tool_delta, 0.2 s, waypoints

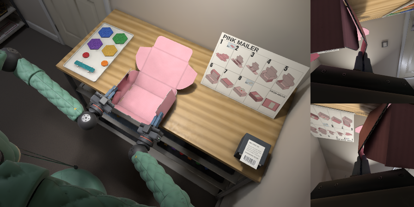R 7 979 484, 48 -16 87, -78 38 50, 2. L -219 974 626, 54 -1 84, -77 -40 49, 2. Base. Camera 1095, -1 87 48, 100 2 0

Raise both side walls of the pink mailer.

R481600534492500455498 L522538530500501489498 B500500500
